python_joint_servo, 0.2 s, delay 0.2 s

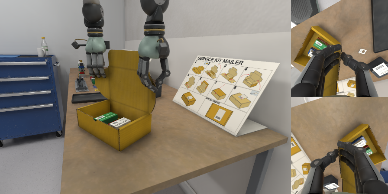R joints 104 20 -115 76 -71 15 2, 635 -147 192, 5 0 -100, -81 58 -4, 0, tips 0 -8 144, 23 3 146, 0 6 146, -23 7 146. L joints 104 18 -116 73 -71 17 0, 639 138 192, 4 -1 -100, 82 57 2, 0, tips 0 9 144, 23 -4 146, 0 -5 146, -23 -6 147. Torso joints 786. Base. Camera 235 -429 310, 75 59 -31, 62 -78 3
right.servo_j([1.812, 0.348, -2.009, 1.322, -1.246, 0.259, 0.027])
right.gripper.move(0.000)
right.move_thumb(0.000, -0.008, 0.144)
right.move_index(0.023, 0.003, 0.146)
right.move_middle(0.000, 0.006, 0.146)
right.move_ring(-0.023, 0.007, 0.146)
left.servo_j([1.815, 0.314, -2.029, 1.279, -1.234, 0.303, 0.006])
left.gripper.move(0.000)
left.move_thumb(0.000, 0.009, 0.144)
left.move_index(0.023, -0.004, 0.146)
left.move_middle(0.000, -0.005, 0.146)
left.move_ring(-0.023, -0.006, 0.147)
torso.move(0.786)
base.move(0.000, 0.000, 0.000)

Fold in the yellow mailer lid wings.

right.servo_j([1.804, 0.382, -1.967, 1.425, -1.237, 0.195, 0.497])
right.move_thumb(0.000, 0.018, 0.127)
right.move_index(0.023, -0.011, 0.139)
right.move_middle(0.000, -0.007, 0.139)
right.move_ring(-0.023, -0.008, 0.139)
left.servo_j([1.784, 0.360, -1.938, 1.383, -1.262, 0.202, 0.468])
left.move_thumb(0.000, -0.017, 0.127)
left.move_index(0.023, 0.011, 0.138)
left.move_middle(0.000, 0.008, 0.139)
left.move_ring(-0.023, 0.010, 0.138)
torso.move(0.785)
